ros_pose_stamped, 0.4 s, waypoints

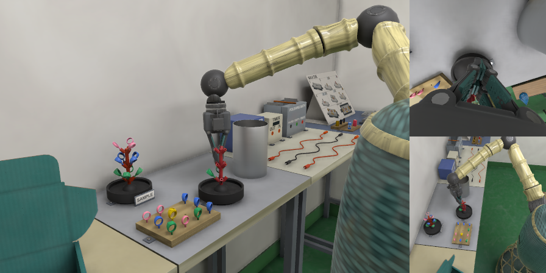R 676 -284 919, -11 8 -99, -71 -70 2, 0. Camera 41 515 1261, 63 -73 -26, -76 -65 -2
pose: {position: {x: 0.6758, y: -0.2842, z: 0.9189}, orientation: {x: -0.919, y: 0.387, z: 0.068, w: 0.018}}
gripper: {position: 0.0000}

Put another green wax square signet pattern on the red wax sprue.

pose: {position: {x: 0.6801, y: -0.2852, z: 0.9295}, orientation: {x: -0.921, y: 0.383, z: 0.063, w: 0.016}}
gripper: {position: 0.0220}
